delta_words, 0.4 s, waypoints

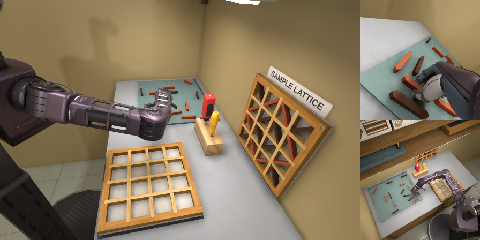R -94 589 792, 0 100 0, -28 0 96, 8, tips 13 28 105, 20 48 106, 6 49 105, -9 34 53, -18 33 48. Base. Camera 614, 3 61 79, 100 -5 0

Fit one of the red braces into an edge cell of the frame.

R up 6 close 8t501509498i499495498m500496498r500501497l500500497 B500500500
